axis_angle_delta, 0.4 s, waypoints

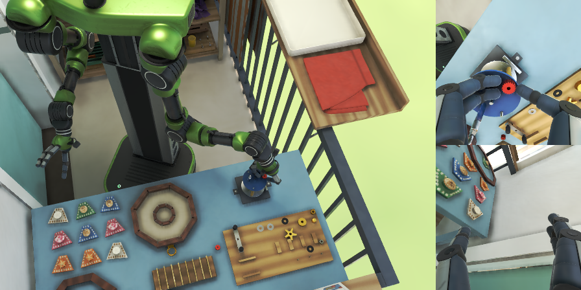R 391 -169 153, 99 7 -15, 16 -26 95, 126, tips 0 -75 146, 12 74 147, -12 74 147. L 165 639 101, -1 0 -100, 35 94 0, 22, tips 0 20 129, 12 -19 131, -12 -19 131. Base. Camera 851 584 1674, -44 -9 -89, -27 96 3

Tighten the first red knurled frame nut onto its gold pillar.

right position: 0.0 0.0 0.1; rotation: 0.26 -0.96 -0.09 0.5; thumb: 0.0 0.0 0.0; index: 0.0 0.0 0.0; middle: 0.0 0.0 0.0
left position: 0.0 -0.1 -0.1; gripper: 1.2; thumb: 0.0 -0.3 0.0; index: 0.0 0.6 0.0; middle: 0.0 0.7 0.0
base: 0.0 0.0 -0.1
